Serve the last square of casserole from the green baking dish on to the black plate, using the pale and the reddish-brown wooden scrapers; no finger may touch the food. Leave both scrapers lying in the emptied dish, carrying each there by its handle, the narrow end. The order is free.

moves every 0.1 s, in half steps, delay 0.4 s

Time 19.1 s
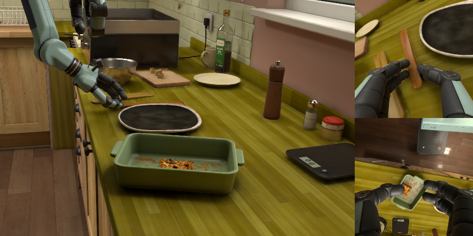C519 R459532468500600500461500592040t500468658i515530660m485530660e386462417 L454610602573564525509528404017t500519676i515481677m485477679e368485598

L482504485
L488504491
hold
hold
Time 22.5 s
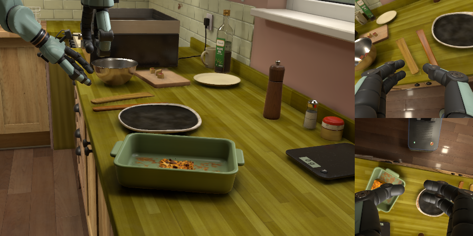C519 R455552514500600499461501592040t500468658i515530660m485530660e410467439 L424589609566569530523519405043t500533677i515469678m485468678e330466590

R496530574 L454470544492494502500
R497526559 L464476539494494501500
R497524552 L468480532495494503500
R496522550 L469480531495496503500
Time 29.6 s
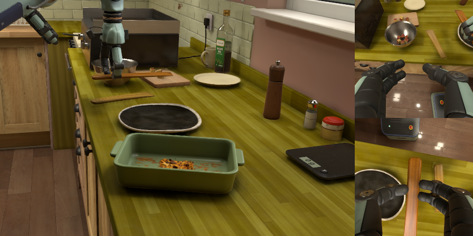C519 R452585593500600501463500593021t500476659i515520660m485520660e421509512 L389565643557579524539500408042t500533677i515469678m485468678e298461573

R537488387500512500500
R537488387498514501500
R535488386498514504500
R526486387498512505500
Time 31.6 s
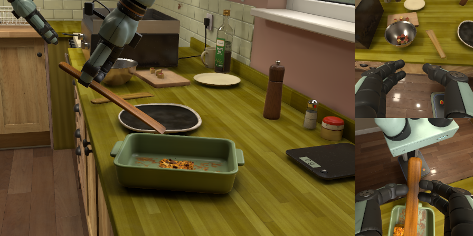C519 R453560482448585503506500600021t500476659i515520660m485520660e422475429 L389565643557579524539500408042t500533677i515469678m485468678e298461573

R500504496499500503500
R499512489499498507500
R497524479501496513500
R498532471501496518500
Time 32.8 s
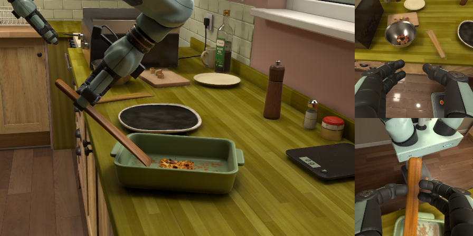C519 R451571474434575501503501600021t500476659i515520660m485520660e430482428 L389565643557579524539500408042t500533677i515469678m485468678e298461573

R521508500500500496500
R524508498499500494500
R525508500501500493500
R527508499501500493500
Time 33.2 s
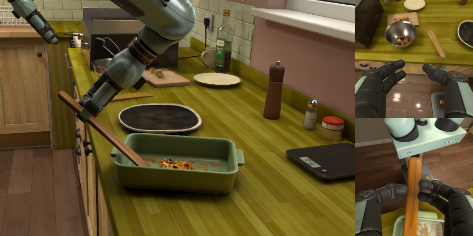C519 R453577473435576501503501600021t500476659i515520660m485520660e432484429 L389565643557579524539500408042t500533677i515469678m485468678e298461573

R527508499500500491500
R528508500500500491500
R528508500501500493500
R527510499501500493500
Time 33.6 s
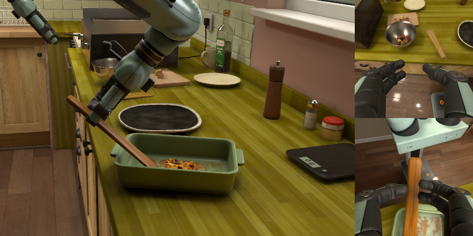C519 R459579473438578501503501600021t500477659i515520660m485520660e434486429 L389565643557579524539500408042t500533677i515469678m485468678e298461573

R525510500501500493500
R522506499499500494500
R516504500499500494500
R512502500
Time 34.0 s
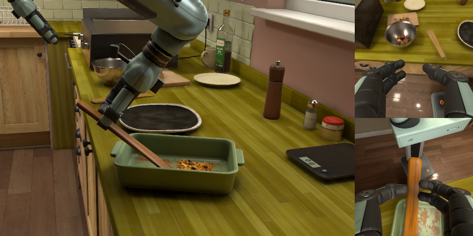C519 R465581473442581501503501600021t500477659i515520660m485520660e436487430 L389565643557579524539500408042t500533677i515469678m485468678e298461573

R504502500
hold
hold
hold
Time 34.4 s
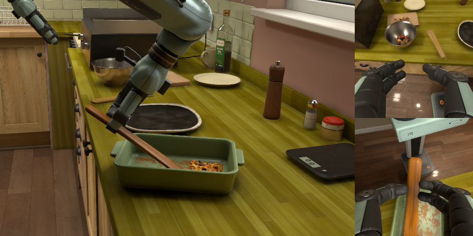C519 R469582473445584501503501600021t500477659i515520660m485520660e437489431 L389565643557579524539500408042t500533677i515469678m485468678e298461573

R497498502
R491500505501500497500
R483500510500502496500
R475500517499502494500
R477502529500500491500
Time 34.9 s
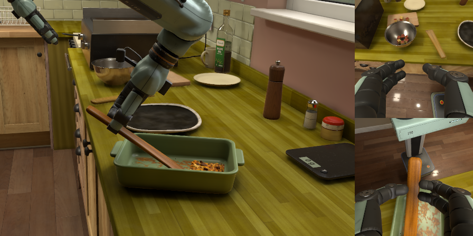C519 R469582473445584501503501600021t500477659i515520660m485520660e437489431 L389565643557579524539500408042t500533677i515469678m485468678e298461573

R483504539500494488500
R493504548500488488500
R502508552500486488500
R513518548502488487500
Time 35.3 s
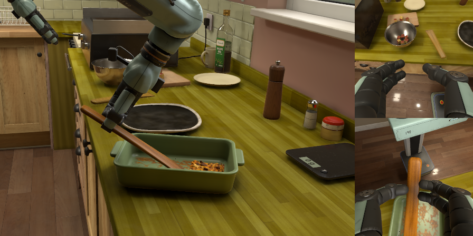C519 R465583476448586501504501600021t500477659i515520660m485520660e435486431 L389565643557579524539500408042t500533677i515469678m485468678e298461573

R523528537501490486500
R532536523501496481500
R537540513503498480500
R533536506503500485500
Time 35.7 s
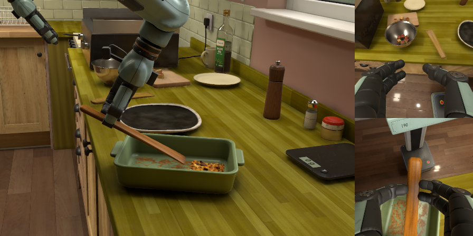C519 R465585486456590497496501600021t500477659i515520660m485520660e434485435 L389565643557579524539500408042t500533677i515469678m485468678e298461573

R527532503502500487500
R522524502501500490500
R513516499
R511512499
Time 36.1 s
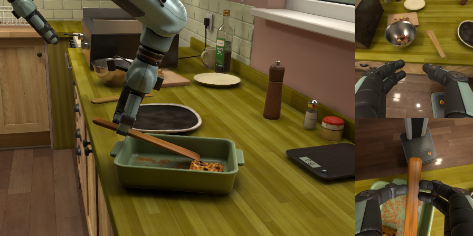C519 R472593491467594496492501600021t500477659i515520660m485520660e436487439 L389565643557579524539500408042t500533677i515469678m485468678e298461573

R511510499501500497500
R508508498
R503504498
hold
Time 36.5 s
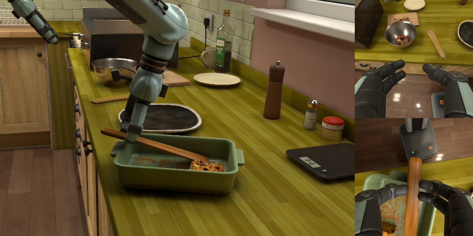C519 R476597491472596497492501600021t500477659i515520660m485520660e438489440 L389565643557579524539500408042t500533677i515469678m485468678e298461573

hold
Rt500512493i500491496m500490495
Rt500504498i500497499m500497499
Rt500499500i500501500m500501500
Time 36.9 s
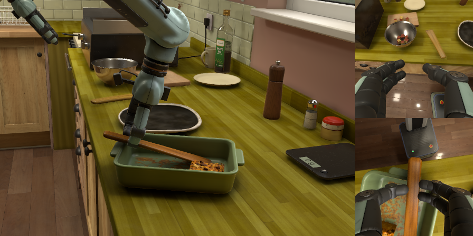C519 R478599491473596497492501600021t500477659i515520660m485520660e439490440 L389565643557579524539500408042t500533677i515469678m485468678e298461573

hold
Rt500499500i500501500m500501500
R500500500t500499500i500501500m500501500
Rt500497500i500504500m500504500
Rt500494500i500507500m500507500
Rt500494500i500508500m500508500
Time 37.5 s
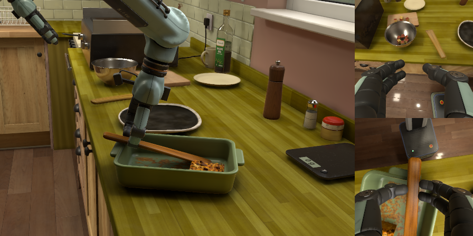C519 R478599491473596497492501600023t500475659i515520660m485521660e439490440 L389565643557579524539500408042t500533677i515469678m485468678e298461573

Ri500506500
hold
hold
hold
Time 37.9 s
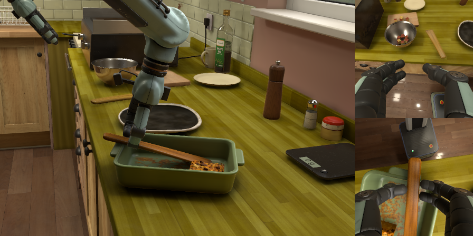C519 R478599491473596497492501600029t500472659i515524660m485524660e439490440 L389565643557579524539500408042t500533677i515469678m485468678e298461573

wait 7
R503494501
R503486501
R505472502
R507458501
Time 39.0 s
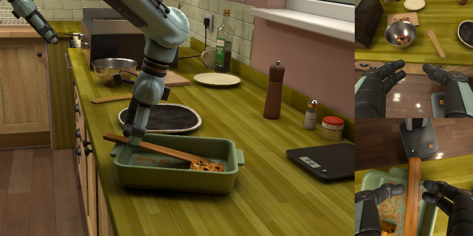C519 R478599491473596497492501600039t500468659i515530660m485530661e439490440 L389565643557579524539500408042t500533677i515469678m485468678e298461573

R507442501
R503430505
R497432523499498498500t500496500i500504500m500504500
R489444545501494497500
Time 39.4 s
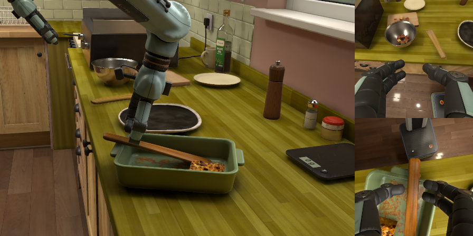C519 R478595491473596497492501600039t500468659i515530660m485530661e438489440 L389565643557579524539500408042t500533677i515469678m485468678e298461573

R480468574504490495500
R474488597505488493500
R469502612507486492500e506510547
R467506617507484492500t500500499e508514551
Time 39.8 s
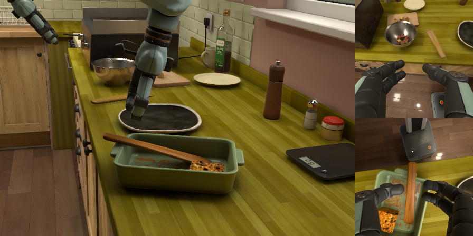C519 R479581494475597497491501600043t500466659i515532660m485532661e434484440 L389565643557579524539500408042t500533677i515469678m485468678e298461573

R467508617508484491500
R468506619507484489500
R468506619507484489500
R467506620506484490500
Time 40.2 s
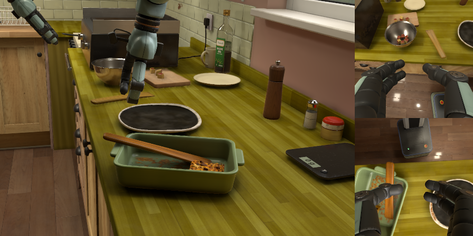C519 R473578515480598498482498598047t500464659i515534660m485534661e434484449 L389565643557579524539500408042t500533677i515469678m485468678e298461573

R467506617506484490500
R467506617507484489500
R467504617507484489500
R468504619506486490500
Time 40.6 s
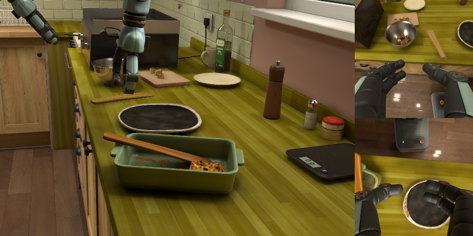C519 R466580541487599501470495595047t500465658i515534660m485534661e434488463 L389565643557579524539500408042t500533677i515469678m485468678e298461573

R468504619506486490500
R468504619506484490500
R467504617505484488500
R469504616505484488500
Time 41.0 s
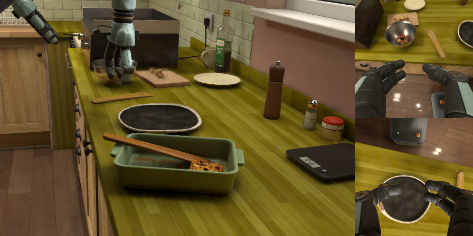C519 R460581567494600503458495591047t500465658i515534660m485534661e432493481 L389565643557579524539500408042t500533677i515469678m485468678e298461573

R471508608505486488500
R474516597506488490500
R480530578507492492500
R485542563505494493500
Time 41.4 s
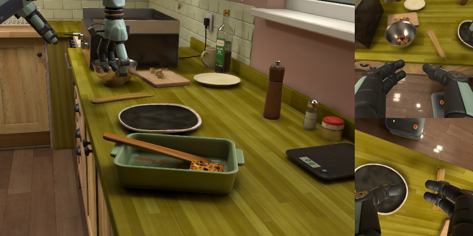C519 R453582592501600505448496585047t500465658i515534660m485534661e425502502 L389565643557579524539500408042t500533677i515469678m485468678e298461573

R489552550506496494500
R490560543507498496500
R493558536507500496500
R493552532
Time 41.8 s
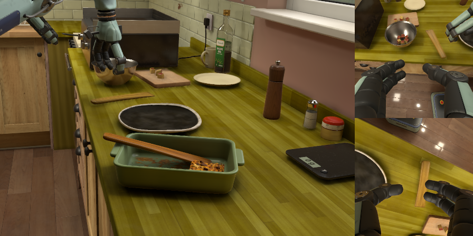C519 R448587612506599509441497581047t500465658i515534660m485534661e415516520 L389565643557579524539500408042t500533677i515469678m485468678e298461573

R495538524503500498500
R495526516503500498500
hold
R499502503
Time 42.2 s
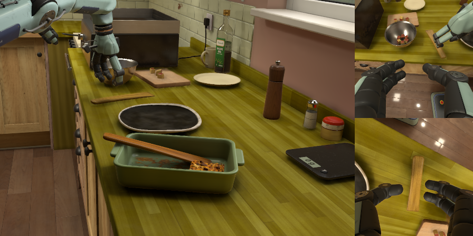C519 R446599620509599512440496580047t500465658i515534660m485534661e411527527 L389565643557579524539500408042t500533677i515469678m485468678e298461573

hold
hold
R503506501
R505512502
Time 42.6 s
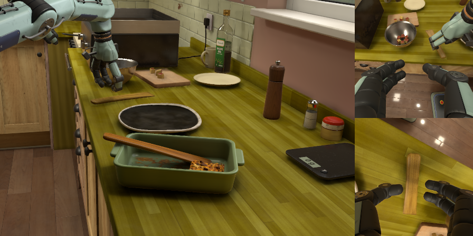C519 R445603623510599514440495580047t500465658i515534660m485534661e409532530 L389565643557579524539500408042t500533677i515469678m485468678e298461573

R506522503502502499500
R509528504
R509532504
R508530502
R504526502
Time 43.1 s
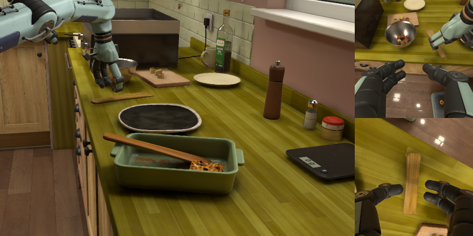C519 R445605624510599514440495580047t500465658i515534660m485534661e409534530 L389565643557579524539500408042t500533677i515469678m485468678e298461573

R503520501
R500516500
R500508500
R500502500
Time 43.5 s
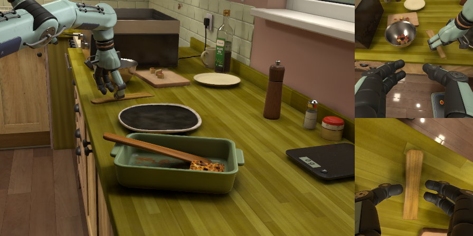C519 R447611625511598514440495580047t500465658i515534660m485534661e410538531 L389565643557579524539500408042t500533677i515469678m485468678e298461573

hold
R500502500i500501500
hold
Rt500501500i500499500m500499499
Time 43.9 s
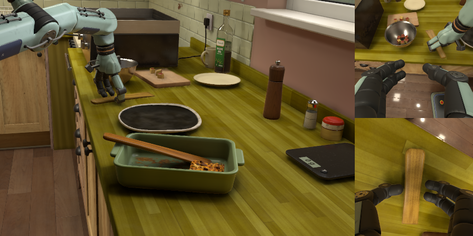C519 R447614625511598514441495580047t500465658i515534660m485534661e410539531 L389565643557579524539500408042t500533677i515469678m485468678e298461573

Rt500504500i500496500m500496499
Rm500495500
Rt500504500i500495500m500495500
Rt500501500i500500501m500501500
Rt500506498i500496499m500496498
Rt500511496i500492498m500492497
Rt500512495i500490496m500490496
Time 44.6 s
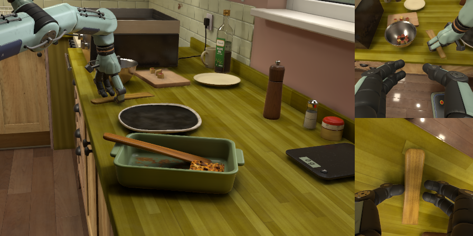C519 R447615625511598514441495580041t500468658i515531659m485531660e410540531 L389565643557579524539500408042t500533677i515469678m485468678e298461573

Rt500508497i500493498m500493498
Rt500505498i500496499m500495499
Rt500504499i500498500m500496500
Rt500503499i500499500m500497500
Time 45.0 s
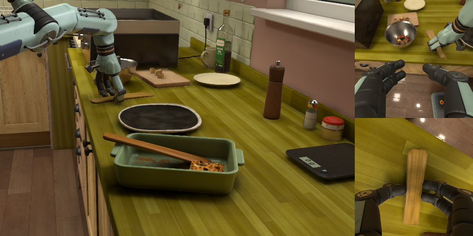C519 R447615625511598514441495580032t500473657i515527659m485527659e410540531 L389565643557579524539500408042t500533677i515469678m485468678e298461573

Rt500502499i500500501m500498500
Rt500501499m500499499
Rt500500499i500501501
R500500496498500501500i500501500m500501500
R497500490497500502500t500499500
R492500482493502504500t500501500m500500501
R488500475491502508500i500499500m500499500
R486500471489500509500m500498500
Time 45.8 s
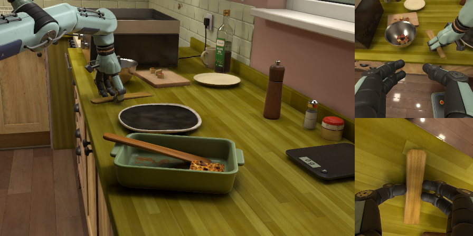C519 R447615625511598514440495580032t500472658i515527659m485527659e410540531 L389565643557579524539500408042t500533677i515469678m485468678e298461573

R487502468489500509500
R484502468489500509500
R486500471491500508500m500499500
R490500478492500507500
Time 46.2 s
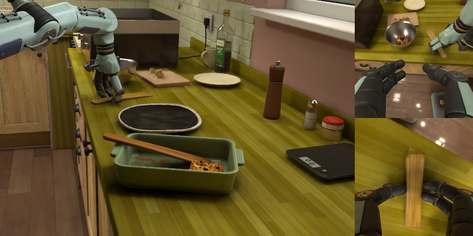C519 R445615621508599510441496581033t500473658i515528660m485528660e410539531 L389565643557579524539500408042t500533677i515469678m485468678e298461573

R495500487
R496502493497502502500m500499500
R498500497t500499500m500501500
Ri500501500
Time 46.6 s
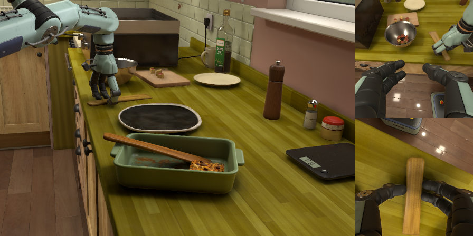C519 R442615615502600503441499581032t500473658i515527659m485527660e412536530 L389565643557579524539500408042t500533677i515469678m485468678e298461573

Rt500498500i500502500m500501500
Rm500502500
Rt500497500i500503500m500503500
Ri500502500
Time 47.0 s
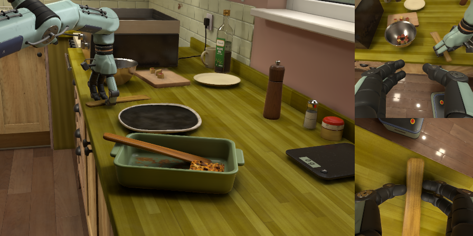C519 R441615613500600500442500581032t500473658i515527659m485527660e412537530 L389565643557579524539500408042t500533677i515469678m485468678e298461573

Rt500498501
Rt500498501
hold
hold
Rt500503500i500499500m500498500
